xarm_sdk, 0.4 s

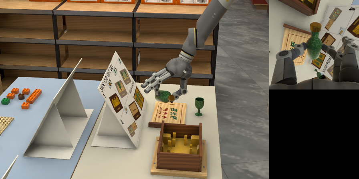R 615 73 147, 30 38 -88, 65 59 48, 45, tips 0 -35 175, 30 98 176, 0 32 177, -30 98 176. Camera -161 1518 951, 49 -76 -43, -84 -54 -1
arm.set_servo_cartesian([615.3, 73.1, 146.8, 151.5, -3.9, 134.6])
arm.set_gripper_position(249)
arm.move_thumb(0.0, -35.4, 175.3)
arm.move_index(30.3, 97.9, 175.5)
arm.move_middle(0.0, 32.4, 177.5)
arm.move_ring(-30.3, 97.9, 175.5)

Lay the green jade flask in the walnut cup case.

arm.set_servo_cartesian([550.5, 158.8, 152.9, 154.1, 7.5, 156.4])
arm.set_gripper_position(167)
arm.move_thumb(0.0, -12.8, 168.3)
arm.move_index(30.3, 97.8, 175.6)
arm.move_middle(0.0, -0.2, 165.3)
arm.move_ring(-30.3, 97.8, 175.6)
